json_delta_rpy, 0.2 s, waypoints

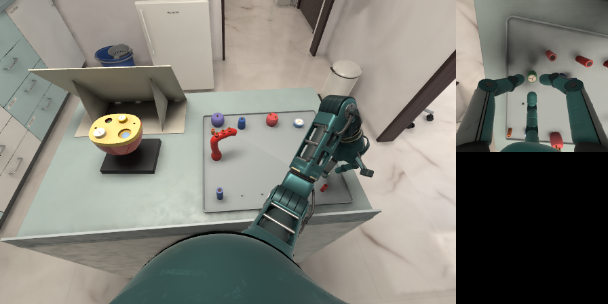R 434 -362 915, 0 0 -100, 36 93 1, 32, tips 0 -24 152, 21 12 152, -21 12 152. Base. Head -5 54. Camera 103 -7 1506, 58 -5 -81, -9 -100 0

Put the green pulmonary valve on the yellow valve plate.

{"arm": {"position": {"x": -0.6, "y": 0.0, "z": -8.4}, "rotation": {"roll": -0.1, "pitch": 0.1, "yaw": -0.2}, "thumb": {"thumb_x": 0.0, "thumb_y": 0.8, "thumb_z": -0.1}, "index": {"index_x": 0.4, "index_y": -0.1, "index_z": 0.1}, "middle": {"middle_x": 0.0, "middle_y": 0.7, "middle_z": 0.1}}, "base": {"forward": -0.1, "left": 0.0, "turn_left": 0.0}, "head": {"pan": 0.1, "tilt": 0.0}}
